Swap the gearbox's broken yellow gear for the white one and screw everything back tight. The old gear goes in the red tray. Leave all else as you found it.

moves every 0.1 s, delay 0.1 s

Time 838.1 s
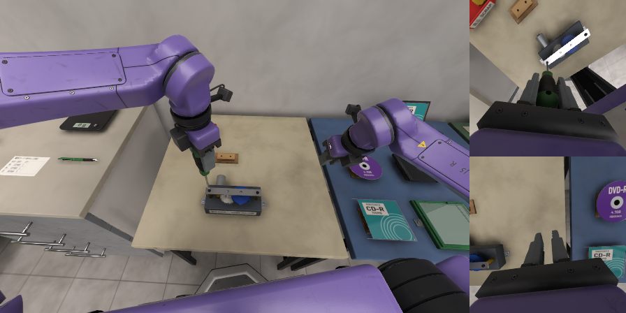C552 R570609331499595530600500506019e631579261 L482588313501600501561500421035e407529275 E492552

L500503499500536500500
L500503499500527500500
L500503500500516500466
hold
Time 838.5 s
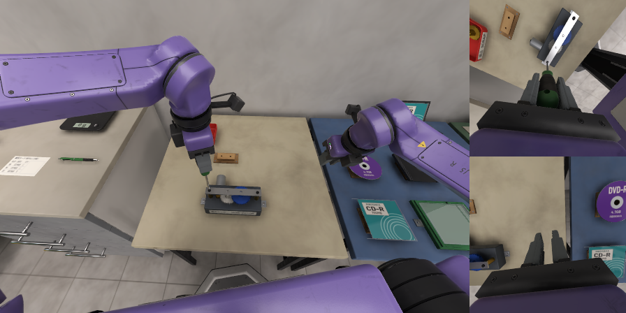C552 R570609331499595531600500506019e631579261 L482588313500600501527501404034e406530275 E492552

hold
hold
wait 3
L500503500499496499500
L500501500499492499500
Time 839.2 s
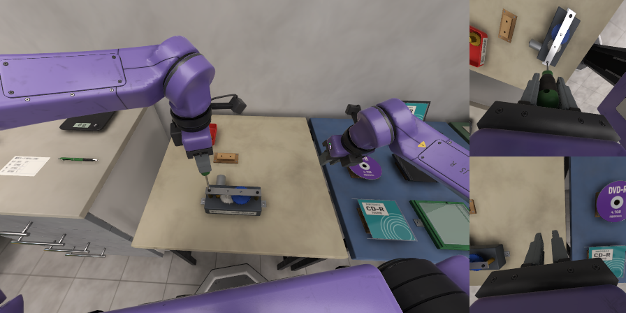C552 R570609331498595531600500506019e631579261 L482588313500600501522501403033e406530275 E492552

L500496501499491499500
L500489501500491500500
L505482501500483500500
L510479501500470500500
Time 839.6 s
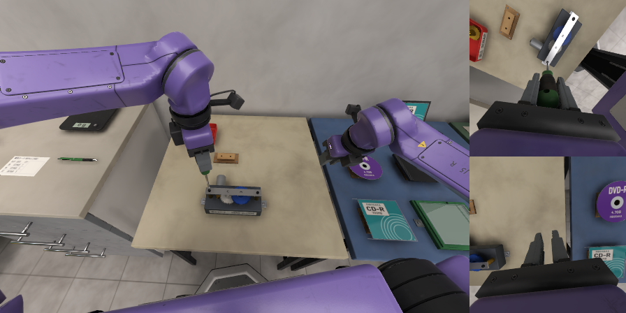C552 R570609331499595530600500506019e632579260 L482586313501600500531500405033e406530275 E492552

L517484502500454500500
L520490502499443500500
L522496502499436500500
L522498502500434500500
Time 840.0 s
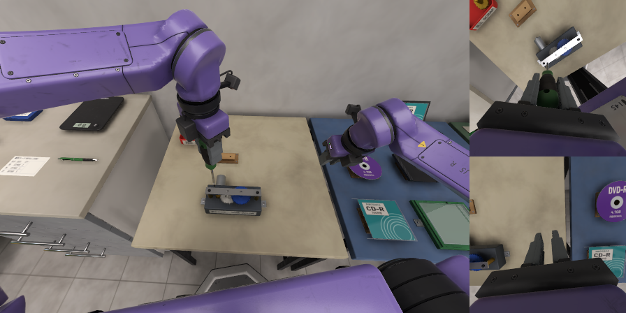C552 R570609331499595530600500506019e631579261 L487581314501600500573500432033e411527275 E492552

L522498501500433501500e523491502
L522498500500433501500e523491501
L522498499500432500500e523491500
L522498498500432500500
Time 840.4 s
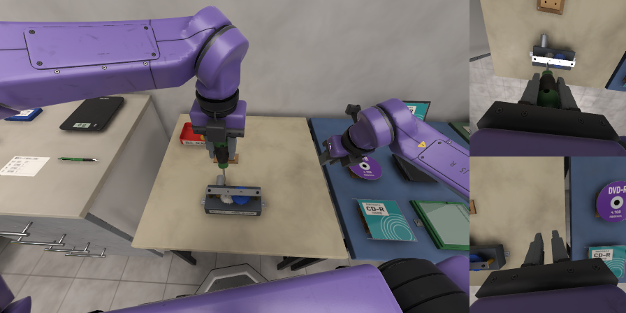C552 R570609331499595530600500506019e631579261 L494581314500600500600500500033e418524276 E492552

L522498498500432500500
L521498497500432500500
L522499496500432500500
L523499496500432500500
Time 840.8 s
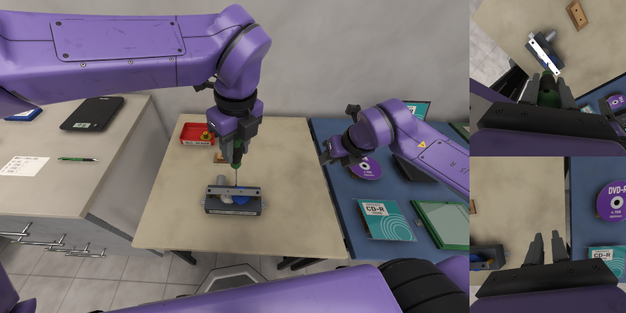C552 R570609331499595530600500506019e631579261 L501580314500600500572501569033e425522276 E492552

L524498495500432500500
L524498495500432500500
L524498494500432501500e527491492
L524499494500435501500
